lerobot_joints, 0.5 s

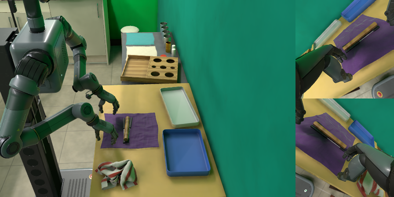R joints -27 37 -48 131 -23 -66 57, 302 -137 56, -9 0 -100, 100 -1 -9, 52, tips 17 13 123, 27 81 125, 6 81 125, -16 81 121. L joints 12 51 -82 130 -14 -79 90, 307 81 56, -9 1 -100, -100 2 9, 52, tips 17 -13 124, 27 -81 125, 6 -81 125, -16 -81 121. Torso joints 787. Base. Camera 425 -1170 1077, 7 80 -60, 100 -8 1
{"right_j1.pos": -27.3, "right_j2.pos": 37.2, "right_j3.pos": -47.7, "right_j4.pos": 130.9, "right_j5.pos": -23.4, "right_j6.pos": -66.0, "right_j7.pos": 57.1, "right_grip.pos": 54, "right_thumb_x.pos": 16.7, "right_thumb_y.pos": 12.5, "right_thumb_z.pos": 123.2, "right_index_x.pos": 26.6, "right_index_y.pos": 80.9, "right_index_z.pos": 124.6, "right_middle_x.pos": 5.6, "right_middle_y.pos": 81.1, "right_middle_z.pos": 124.7, "right_ring_x.pos": -15.6, "right_ring_y.pos": 81.0, "right_ring_z.pos": 121.2, "left_j1.pos": 11.7, "left_j2.pos": 51.1, "left_j3.pos": -81.7, "left_j4.pos": 130.1, "left_j5.pos": -14.3, "left_j6.pos": -79.3, "left_j7.pos": 89.8, "left_grip.pos": 54, "left_thumb_x.pos": 17.1, "left_thumb_y.pos": -12.5, "left_thumb_z.pos": 123.9, "left_index_x.pos": 26.6, "left_index_y.pos": -80.8, "left_index_z.pos": 125.2, "left_middle_x.pos": 5.6, "left_middle_y.pos": -80.7, "left_middle_z.pos": 124.6, "left_ring_x.pos": -15.6, "left_ring_y.pos": -81.0, "left_ring_z.pos": 121.5, "t1.pos": 786.7, "forward.pos": 0.0, "left.pos": 0.0, "turn_left.pos": 0.0}

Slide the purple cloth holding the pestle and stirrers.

{"right_j1.pos": -29.4, "right_j2.pos": 37.0, "right_j3.pos": -49.8, "right_j4.pos": 124.3, "right_j5.pos": -29.0, "right_j6.pos": -59.3, "right_j7.pos": 62.2, "right_grip.pos": 54, "right_thumb_x.pos": 16.7, "right_thumb_y.pos": 12.3, "right_thumb_z.pos": 123.2, "right_index_x.pos": 26.3, "right_index_y.pos": 81.1, "right_index_z.pos": 124.6, "right_middle_x.pos": 5.6, "right_middle_y.pos": 80.7, "right_middle_z.pos": 124.6, "right_ring_x.pos": -15.3, "right_ring_y.pos": 81.2, "right_ring_z.pos": 121.2, "left_j1.pos": 9.1, "left_j2.pos": 50.7, "left_j3.pos": -83.6, "left_j4.pos": 124.2, "left_j5.pos": -18.7, "left_j6.pos": -74.1, "left_j7.pos": 92.8, "left_grip.pos": 54, "left_thumb_x.pos": 17.0, "left_thumb_y.pos": -12.2, "left_thumb_z.pos": 123.8, "left_index_x.pos": 27.0, "left_index_y.pos": -81.0, "left_index_z.pos": 125.2, "left_middle_x.pos": 5.6, "left_middle_y.pos": -80.8, "left_middle_z.pos": 124.5, "left_ring_x.pos": -15.6, "left_ring_y.pos": -81.1, "left_ring_z.pos": 121.4, "t1.pos": 787.5, "forward.pos": 0.0, "left.pos": 0.0, "turn_left.pos": 0.0}
